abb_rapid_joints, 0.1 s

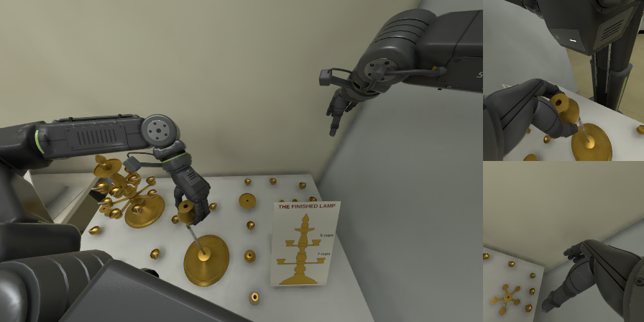R joints 131 29 -115 99 -90 67 -111, 556 -82 1206, 0 0 -100, 100 0 0, 81, tips 13 -10 103, 18 89 104, 3 90 105, -11 90 102, -24 88 86. L joints 113 77 -113 135 132 -74 -43, 260 202 1069, -35 9 -93, 17 99 3, 36, tips 13 -12 104, 20 -62 105, 5 -58 105, -9 -36 47, -18 -35 43. Torso joints 766. Base. Camera 131 27 1438, 66 22 -72, 32 -95 0
T_ROB_R: MoveAbsJ [131.0,29.0,-114.7,99.2,-90.1,67.0,-110.6], vmax, fine, tool0;
T_ROB_R: g_MoveTo 80.6;
T_ROB_R: Set_thumb [12.5,-10.4,103.3];
T_ROB_R: Set_index [17.7,89.0,104.3];
T_ROB_R: Set_middle [3.3,89.6,105.3];
T_ROB_R: Set_ring [-10.5,89.9,102.2];
T_ROB_R: Set_little [-23.7,87.8,85.8];
T_ROB_L: MoveAbsJ [112.9,77.5,-113.3,134.6,132.1,-74.0,-43.5], vmax, fine, tool0;
T_ROB_L: g_MoveTo 35.6;
T_ROB_L: Set_thumb [12.5,-11.8,104.3];
T_ROB_L: Set_index [20.1,-61.6,105.1];
T_ROB_L: Set_middle [4.5,-58.4,105.3];
T_ROB_L: Set_ring [-8.7,-35.6,46.8];
T_ROB_L: Set_little [-17.9,-35.0,42.9];
Set_torso [766.2];
Set_base [0.0,0.0,0.0];

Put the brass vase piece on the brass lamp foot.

T_ROB_R: MoveAbsJ [130.9,29.0,-114.8,99.0,-90.1,67.0,-110.7], vmax, fine, tool0;
T_ROB_L: MoveAbsJ [112.5,80.4,-113.6,138.6,129.1,-73.2,-42.3], vmax, fine, tool0;
T_ROB_L: g_MoveTo 20.7;
T_ROB_L: Set_thumb [14.5,-38.9,97.7];
T_ROB_L: Set_index [18.3,-46.7,101.3];
T_ROB_L: Set_middle [5.1,-44.4,99.7];
T_ROB_L: Set_ring [-8.4,-35.4,46.7];
T_ROB_L: Set_little [-17.6,-35.0,43.0];
Set_base [-0.2,0.0,0.0];
